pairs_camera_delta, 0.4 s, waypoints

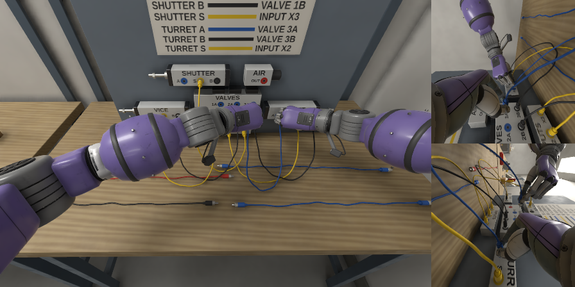R 219 -81 658, -13 -19 97, -98 -12 -16, 1, tips 16 35 125, 16 57 127, 6 45 63, -10 43 55. L 90 -72 571, 11 -20 97, -98 15 14, 2, tips 15 -35 125, 16 -58 126, 7 -45 64, -10 -42 57. Base. Head 0 45. Camera 527, 0 -71 -70

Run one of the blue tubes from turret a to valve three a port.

R: position x=+0 y=+7 z=-6 rotation rx=+0.0 ry=-0.1 rz=+0.0 grip=-1 thumb thumb_x=-2 thumb_y=+8 thumb_z=-2 index index_x=+2 index_y=-10 index_z=-3 middle middle_x=+0 middle_y=+0 middle_z=+1 ring ring_x=+0 ring_y=+0 ring_z=+1 | L: grip=-2 thumb thumb_x=+1 thumb_y=-8 thumb_z=-2 index index_x=+1 index_y=+9 index_z=-2 middle middle_x=+0 middle_y=+0 middle_z=-2 ring ring_x=+0 ring_y=+0 ring_z=-1 | base forward=+0 left=+0 turn_left=+0.0
